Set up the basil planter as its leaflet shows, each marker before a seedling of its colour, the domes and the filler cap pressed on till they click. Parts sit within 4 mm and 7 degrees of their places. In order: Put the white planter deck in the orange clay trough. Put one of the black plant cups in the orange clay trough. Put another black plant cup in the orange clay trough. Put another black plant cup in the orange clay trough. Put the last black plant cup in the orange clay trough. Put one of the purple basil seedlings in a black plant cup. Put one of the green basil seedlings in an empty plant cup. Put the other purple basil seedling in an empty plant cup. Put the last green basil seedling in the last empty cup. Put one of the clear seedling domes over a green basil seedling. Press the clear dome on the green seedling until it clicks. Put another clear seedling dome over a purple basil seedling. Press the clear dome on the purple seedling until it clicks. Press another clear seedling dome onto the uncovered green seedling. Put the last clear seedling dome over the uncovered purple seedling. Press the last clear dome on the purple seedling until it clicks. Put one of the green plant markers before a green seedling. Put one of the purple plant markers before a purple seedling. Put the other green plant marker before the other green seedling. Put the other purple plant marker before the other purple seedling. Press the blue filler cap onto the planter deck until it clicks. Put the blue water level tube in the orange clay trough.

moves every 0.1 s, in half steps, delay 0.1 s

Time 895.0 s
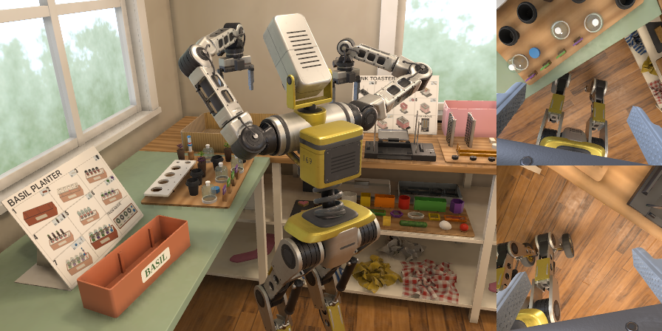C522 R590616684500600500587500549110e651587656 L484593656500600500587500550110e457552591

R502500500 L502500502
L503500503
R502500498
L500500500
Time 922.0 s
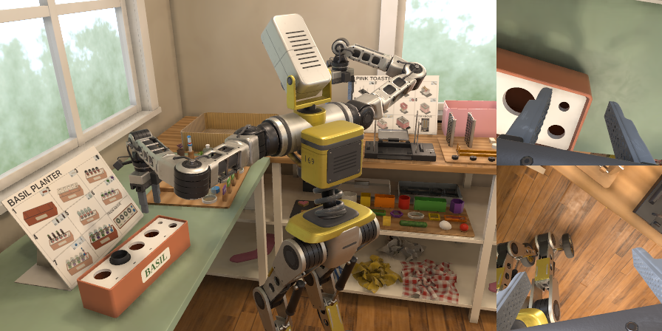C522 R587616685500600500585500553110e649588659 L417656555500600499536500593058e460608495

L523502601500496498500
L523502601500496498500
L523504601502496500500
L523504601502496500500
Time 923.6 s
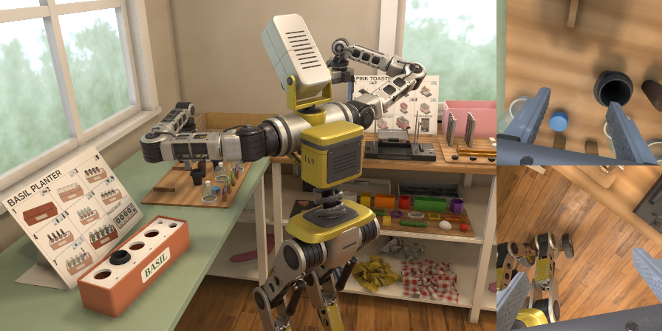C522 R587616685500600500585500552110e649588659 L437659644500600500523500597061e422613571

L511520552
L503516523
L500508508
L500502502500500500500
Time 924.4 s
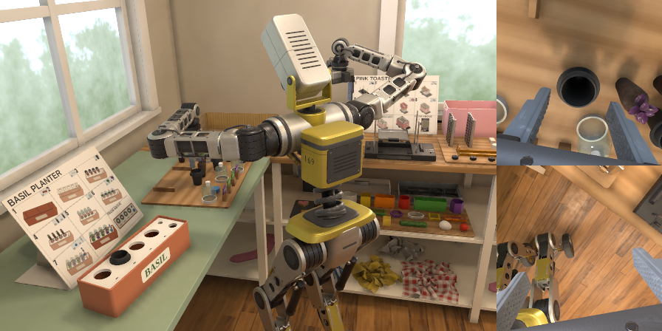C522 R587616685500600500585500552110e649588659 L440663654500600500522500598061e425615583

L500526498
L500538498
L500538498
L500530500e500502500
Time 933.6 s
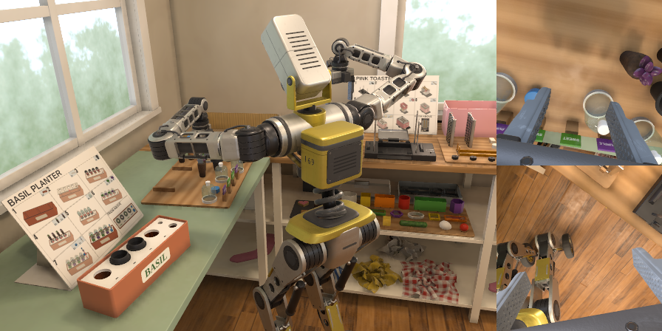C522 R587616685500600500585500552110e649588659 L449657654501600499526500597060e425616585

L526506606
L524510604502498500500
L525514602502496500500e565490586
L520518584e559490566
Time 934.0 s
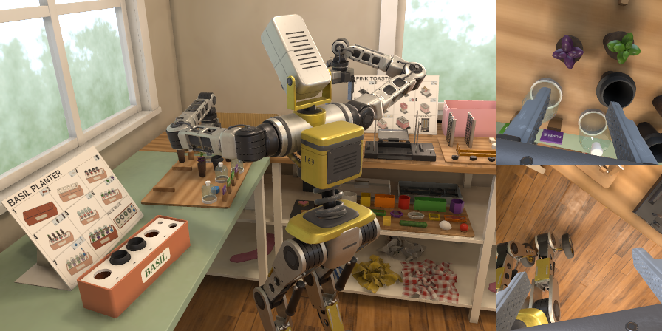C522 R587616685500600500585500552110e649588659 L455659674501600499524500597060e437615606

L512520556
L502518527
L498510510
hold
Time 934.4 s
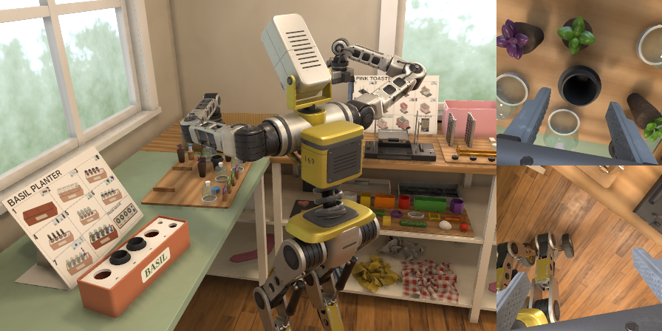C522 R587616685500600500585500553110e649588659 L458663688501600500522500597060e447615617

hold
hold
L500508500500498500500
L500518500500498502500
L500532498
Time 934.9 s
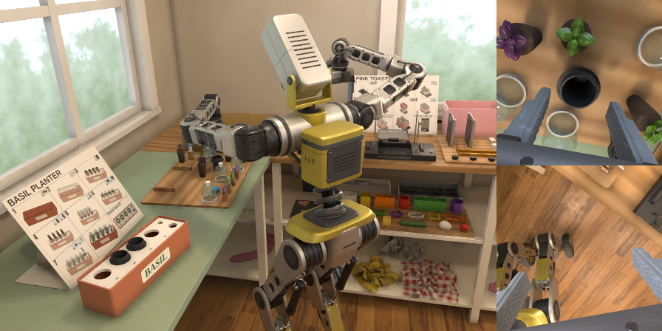C522 R587616685500600500585500552110e649588659 L458664688500600500522500598060e447615617

L500540498
L498534500
L498522500
L500512500
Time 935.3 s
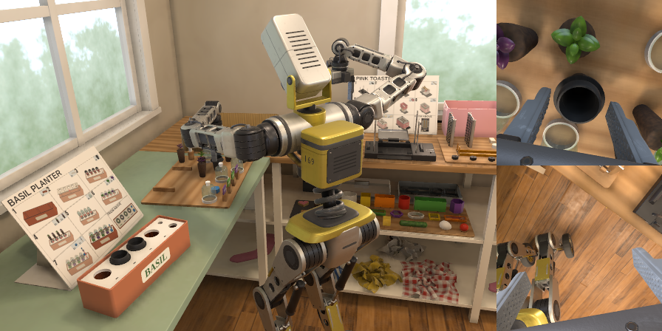C522 R587616685500600500585500552110e649588659 L458671687500600500522500598060e447619616

hold
hold
hold
L500498500500500500477
hold
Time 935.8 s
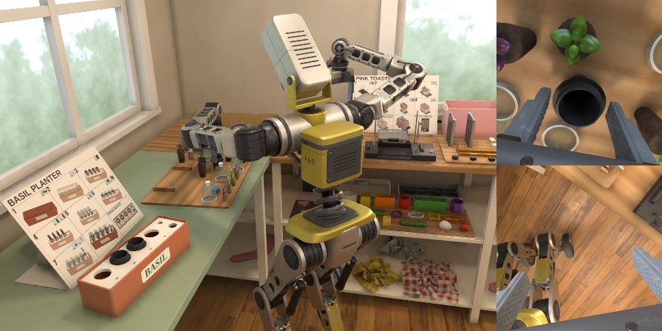C522 R587616685500600500585500552110e649588659 L458672687500600500522500598060e447619616

hold
hold
L500492500
L500476500
L500450498
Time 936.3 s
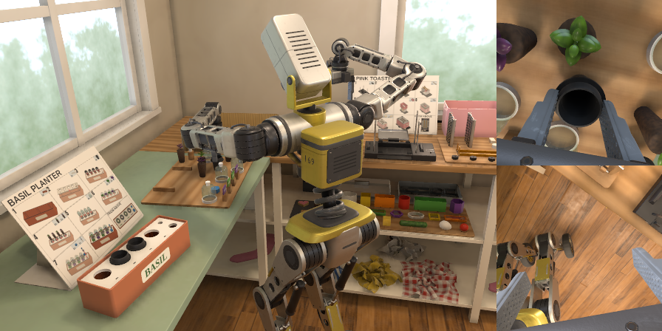C522 R587616685500600500585500552110e649588659 L458672687500600500522500598045e447619616

L499424496
L495414478
L488418452500502500500e461462465
L481434428
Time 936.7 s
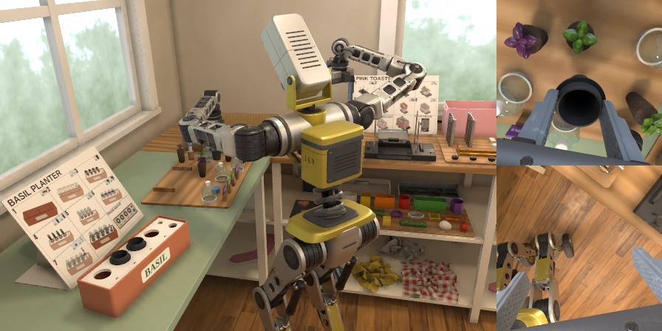C522 R587616685500600500585500552110e649588659 L458657686500600500522500598045e445613615

L475454410498504500500
L474472402498504500500e442482418
L473484398498504500500e446482410
L474490396498504498500e453492406
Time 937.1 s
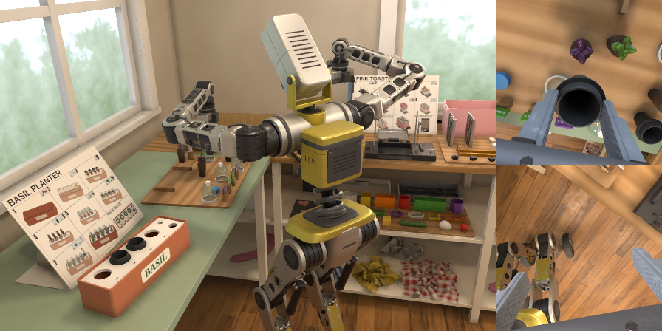C522 R587616685500600500585500552110e649588659 L453646668499600501524499597045e433608600

L474496396498504498500
L474502396498504500500
L474502396498504500500
L476502396498504498500
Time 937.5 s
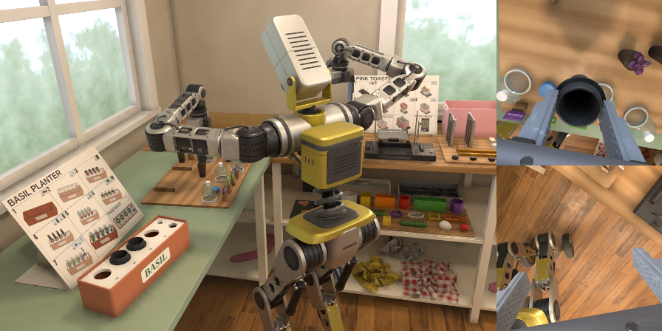C522 R587616685500600500585500552110e649588659 L447645645499600501527499596045e424608579

L476502396498504500500
L476502396498504500500
L474502396498504500500
L474502396498504498500
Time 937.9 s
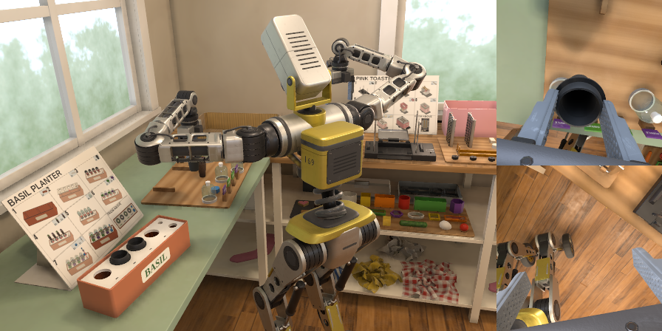C522 R587616685500600500585500552110e649588659 L441645623499600501530499595045e421609556

L476502396498504500500
L478502397498506500500
L476500396
L476500396500504500500
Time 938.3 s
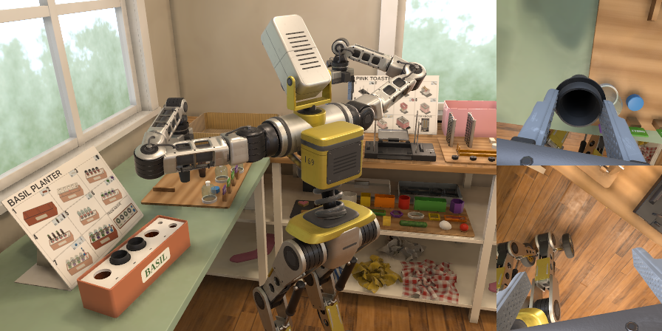C522 R587616685500600500585500552110e649588659 L436645601500600500533500594045e427609531

L476500396500504500500
L478500397498504500500
L478500397498504500500
L478502397498504500500e588482425
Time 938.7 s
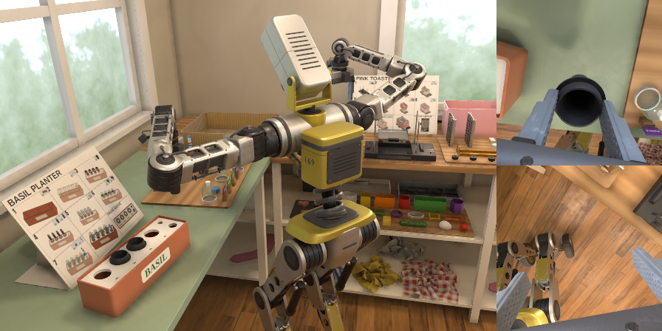C522 R587616685500600500585500552110e649588659 L430645578500600501536499593045e442608509

L478500397500504500500e592474436
L478500397500504500500e591468448
L478502397500504500500e584474461
L477504399498504502500
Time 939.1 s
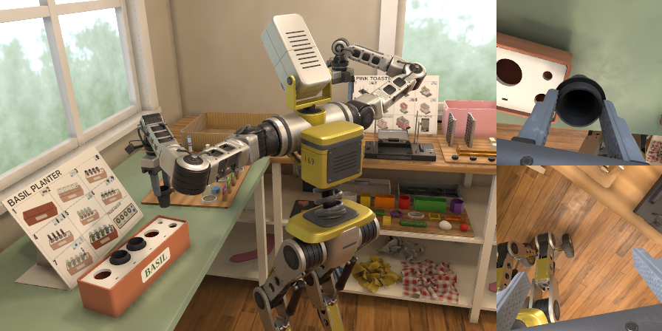C522 R587616685500600500585500552110e649588659 L426645558501600501539499592045e462604495

L479508401498504502500
L483510418498504500500
L488512444
L494512472500502500500
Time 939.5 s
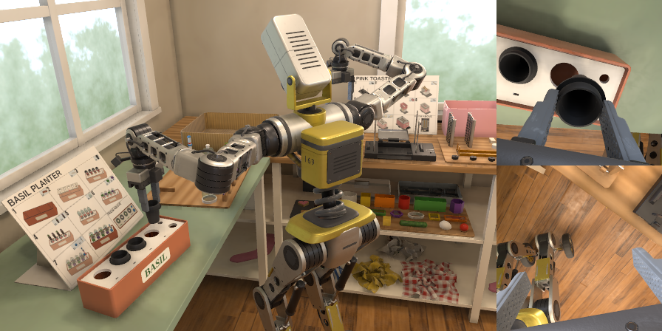C522 R587616685500600500585500553110e649588659 L421647535501600500542500591045e475602489

L498506489
hold
hold
hold
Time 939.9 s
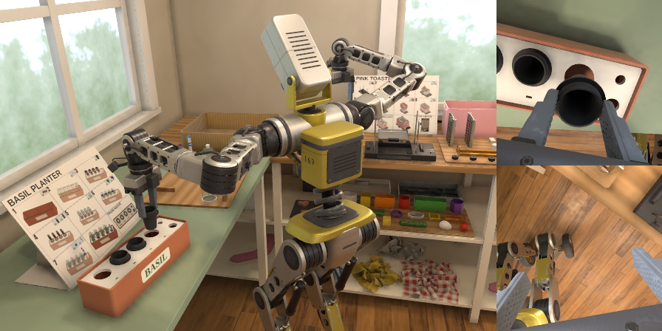C522 R587616685500600500585500552110e649588659 L420648531501600500543499591045e477603489

L498512502500500502500
L498526502
L500542502
L500552502
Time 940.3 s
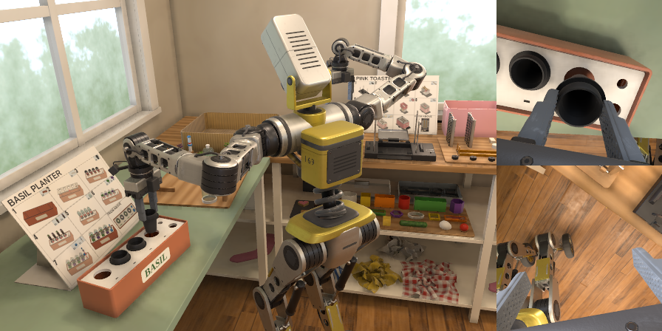C522 R587616685500600500585500552110e649588659 L419652531500600500542500591045e477603489

L500550500e500512500
L500542500e498516500
L500532500
L500524500
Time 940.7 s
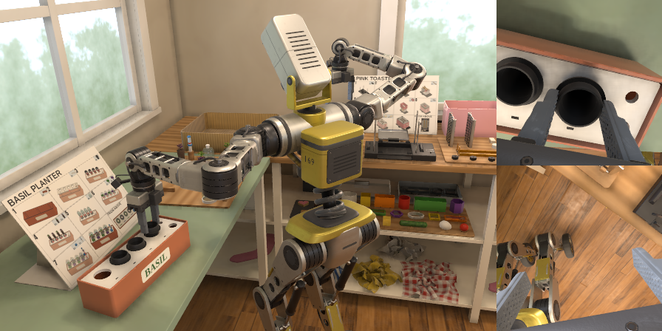C522 R587616685500600500585500553110e649588659 L419662531500600500542500591045e478606488

L500512500
L500502500
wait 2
L500500500498500500513
hold
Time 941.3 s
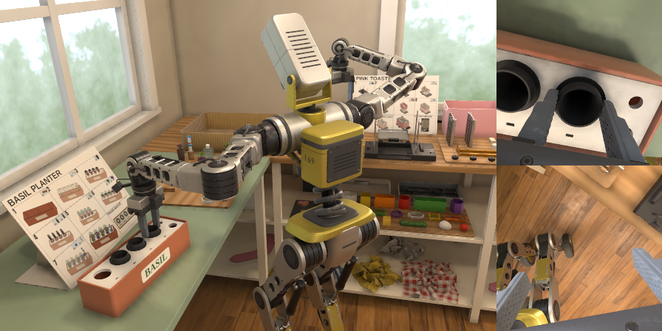C522 R587616685500600500585500553110e649588659 L419665531500600500543500591045e477606488

L500500500500500500500
hold
L500490500
L500476500
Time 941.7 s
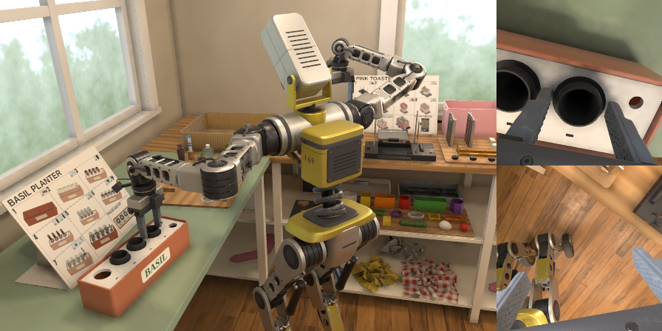C522 R587616685500600500585500552110e649588659 L419665531500600500543500591058e477606488

L502462517500498500500
L508452549500496500500
L513460579500494500500
L518482596500492500500e440498522
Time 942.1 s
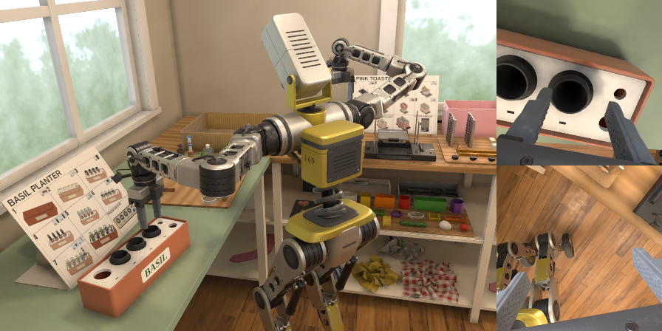C522 R587616685500600500585500552110e649588659 L420657536500600500541500591058e475604489

L520498603500492500500e428506529
L522502605500492498500
L524502606500492498500
L526504604502492500500
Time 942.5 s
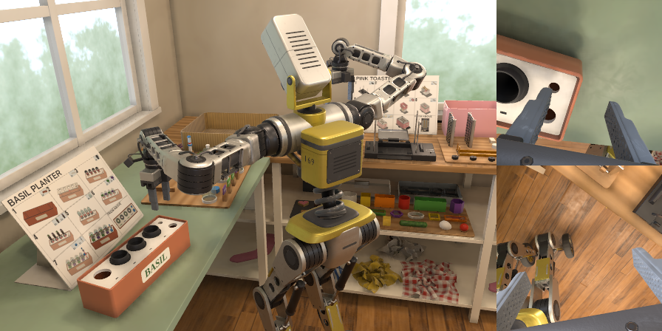C522 R587616685500600500585500552110e649588659 L425655558500600499536501593058e460604495

L528506605502492500500
L528504605500490500500
L531504603500490500500
L533504601502492500500
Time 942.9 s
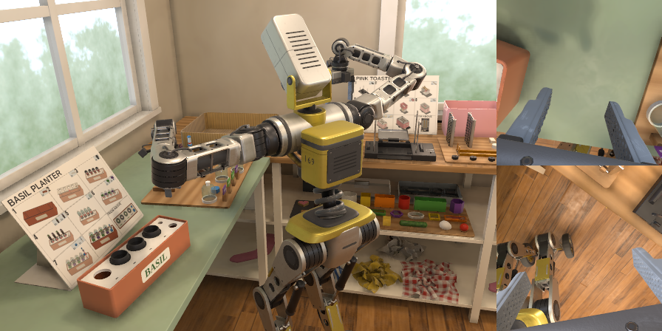C522 R587616685500600500585500552110e649588659 L431656580500600499530501596058e441606510

L535504600502492500500
L537504600500492498500
L537502600500492500500
L539502601502492500500e465518619
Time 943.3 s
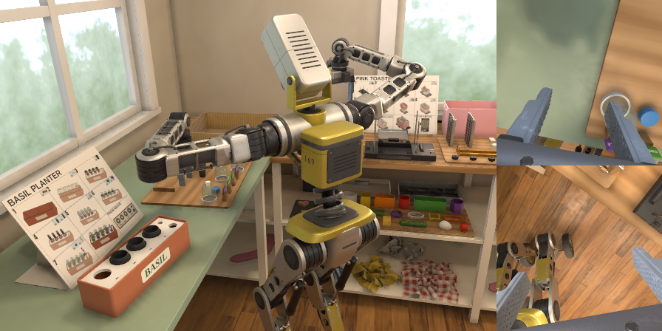C522 R587616685500600500585500553110e649588659 L439657602500600499524501597058e427611532

L544504600502490500503e477512616
L544504598502490500500e488510618
L546504596500492500500e496510612
L546502596500492500500
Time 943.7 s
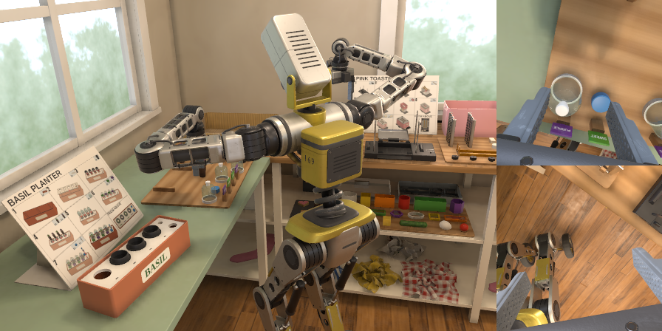C522 R587616685500600500585500552110e649588659 L448657624500600499517501599061e421615559

L549504595502492500500
L551504595502492500500
L553504594502492500500
L555504592502492498500
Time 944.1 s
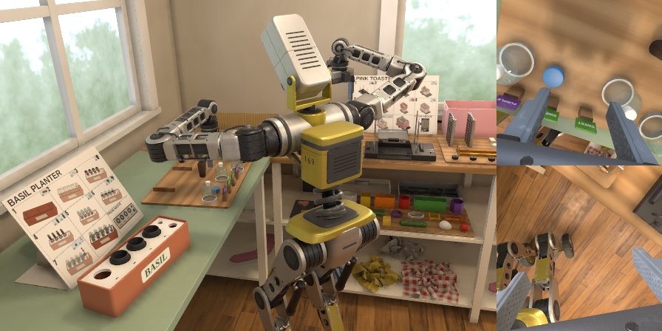C522 R587616685500600500585500552110e649588659 L457658642500600499511501599061e425616583

L554506590502492498500
L554508588502492500500e551496585
L547510574502494500500e547496568
L532510550502496500500e533496544
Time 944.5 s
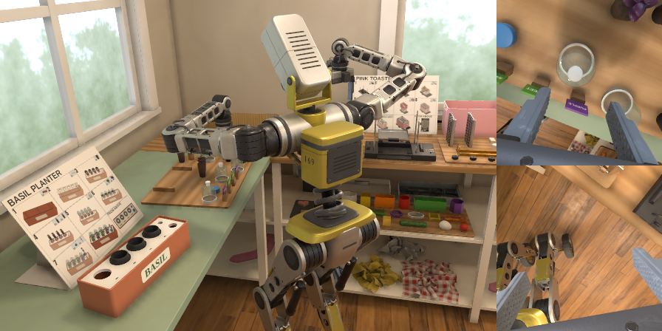C522 R587616685500600500585500553110e649588659 L471659664500600499504501600061e435616603

L517508526e518498522
L506502511e507502508
hold
hold
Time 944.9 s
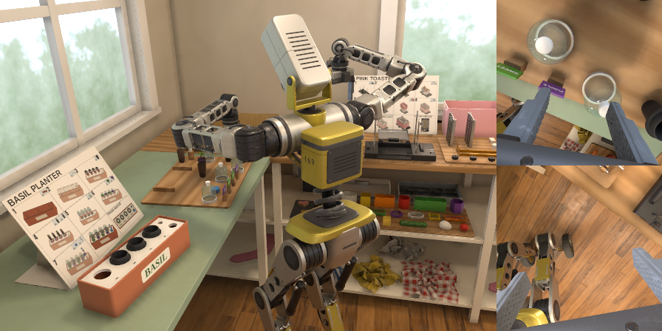C522 R587616685500600500585500552110e649588659 L476661672500600500502500600061e440616610

B501500499
B509500489
B524499472
B539498455
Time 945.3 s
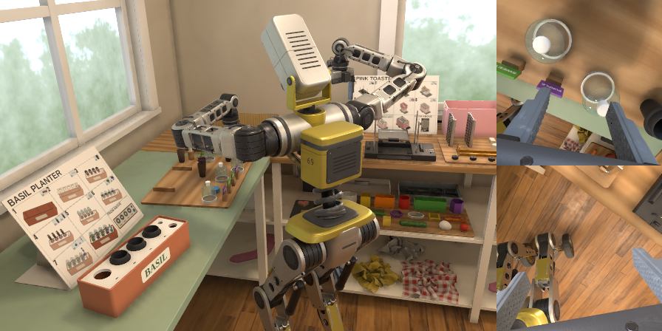C522 R588616685500600500586500552110e649588659 L476660673500600500503500600061e440616612

R501504504 L501504506498500500500 B547498447
B545498449
B535499460
R500498498 B518500478
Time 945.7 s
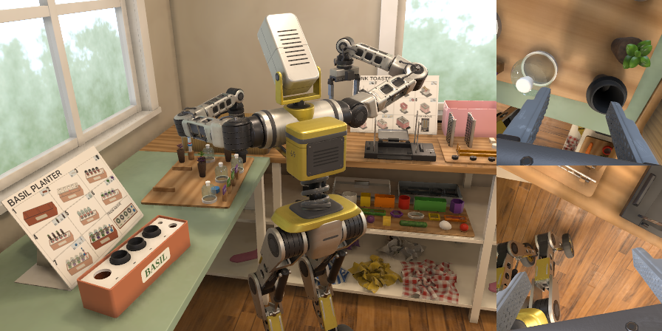C522 R594616695500600500592500539110e651588660 L482661700500600499518501598061e438616644

L499498496
R499496496
hold
hold
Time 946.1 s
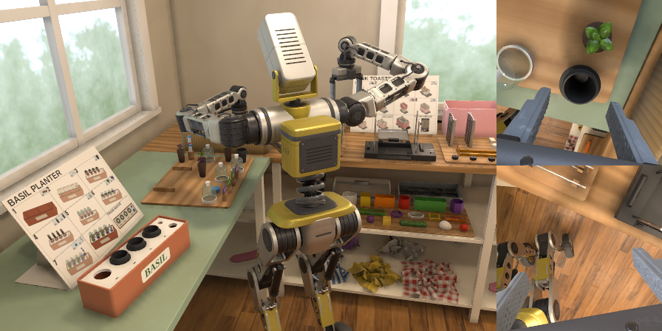C522 R596616697500600500594500535110e652588660 L484661706500600500522500598061e438616652

R500502502
hold
hold
L500510502
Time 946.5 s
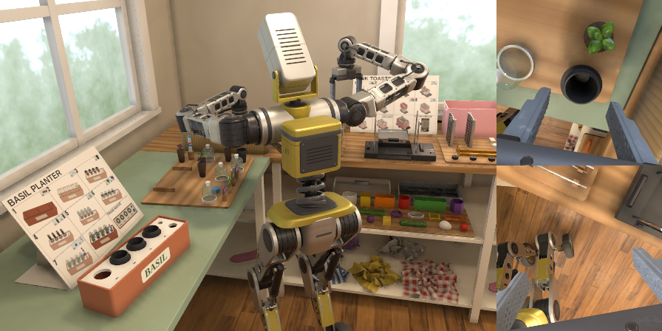C522 R596616697500600500594500535110e652588660 L484661706500600500522500598061e438616652

L499522504
L499538504
L500548502
L500542500
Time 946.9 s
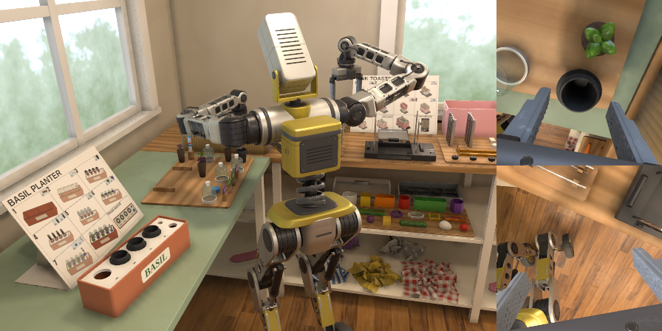C522 R596616697500600500594500535110e652588660 L484665706500600500522500598061e438619652

L500528500
L500514500
hold
hold
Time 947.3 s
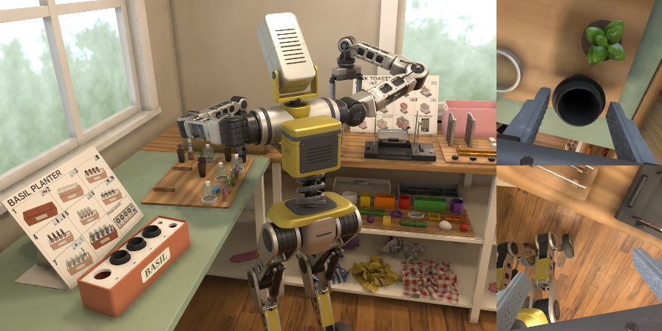C522 R596616697500600500594500535110e652588660 L484672706500600500522500598061e438622652

L500500500500500500477
hold
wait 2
L500498500
L500484500500500498492
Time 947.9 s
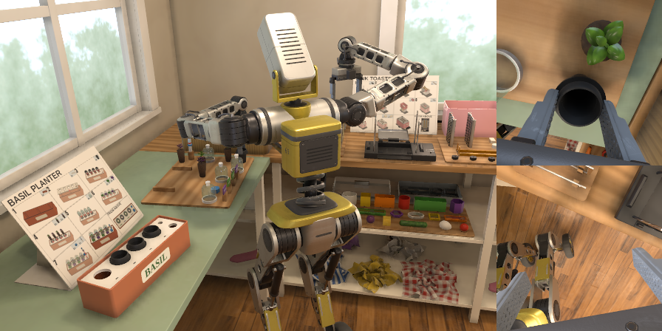C522 R596616697500600500594500535110e652588660 L484672706500600500522500598045e438622652

L498464500502500498500
L497434497
L492412492
L471412473e475452484
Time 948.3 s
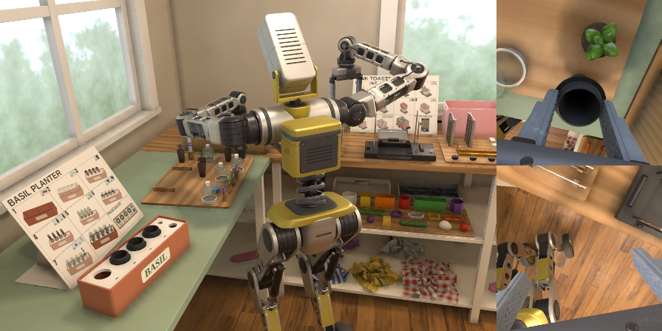C522 R596616697500600500594500535110e652588660 L484664706501600501522499598045e437619651

L451428452498502500500e451450461
L436448437498504500500e441456442
L430464427e436478429
L429478423500502500500e440494421
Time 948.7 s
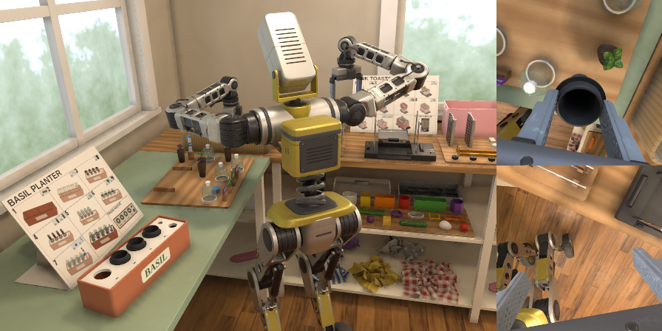C522 R596616697500600500594500535110e652588660 L477649699501600501523499597045e428609644

L429488421500502500500e442498411
L428496417498504500500
L431498415
L433500414498502502500
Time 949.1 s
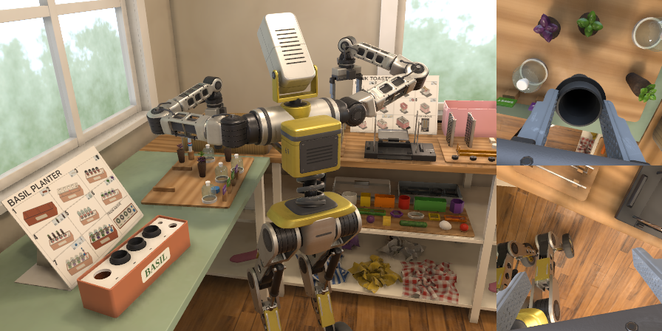C522 R596616697500600500594500535110e652588660 L459645680501600501525499597045e415608625

L433500414498502502500
L435502412498504500500
L437502412
L440502411500502500500
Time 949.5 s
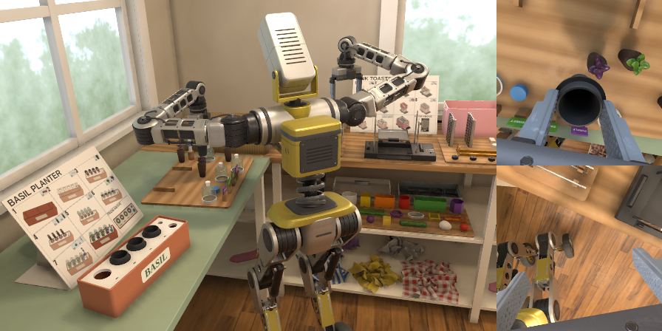C522 R596616697500600500594500535110e652588660 L444645661500600501527499596045e408609601

L442500409500504500500
L445500406
L447500406498502500500
L449500405498502502500
